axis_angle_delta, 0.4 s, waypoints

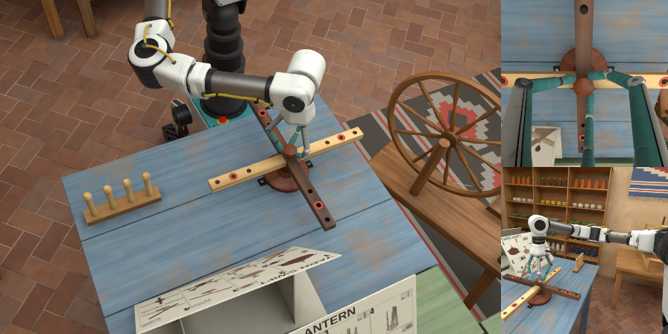R 613 -115 112, 0 0 -100, 54 84 0, 32, tips 0 -23 198, 20 1 198, -13 20 198. Base. Camera 1230 -629 1187, -47 30 -83, 47 88 5

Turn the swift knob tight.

position: 0.1 0.0 0.1; rotation: 0.17 -0.46 -0.87 0.5; gripper: 4.1; thumb: 0.0 -0.6 0.0; index: 0.5 0.7 0.0; middle: -0.7 0.1 0.0
base: 0.0 0.0 0.0
